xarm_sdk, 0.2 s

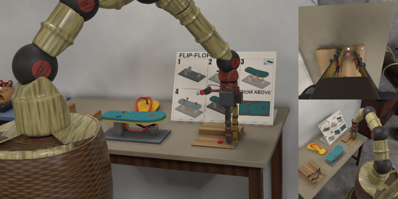R 406 -569 30, 0 1 -100, -95 31 1, 32. Camera -1309 -463 723, 95 10 -30, 8 -99 -8
arm.set_servo_cartesian([406.4, -568.9, 29.6, 179.6, 0.2, -107.8])
arm.set_gripper_position(209)

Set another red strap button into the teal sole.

arm.set_servo_cartesian([405.8, -568.8, 29.5, 179.7, 0.2, -107.8])
arm.set_gripper_position(54)
